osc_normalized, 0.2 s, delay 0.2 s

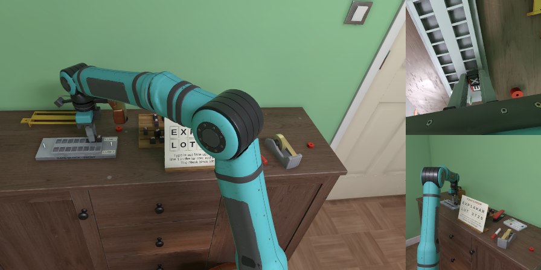R 544 585 44, -4 -5 -100, 99 10 -4, 21. Camera -249 284 745, 76 -9 -64, -4 -99 9

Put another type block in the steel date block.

[-0.007, -0.006, -0.021, 0.034, -0.037, 0.000, 1.00]
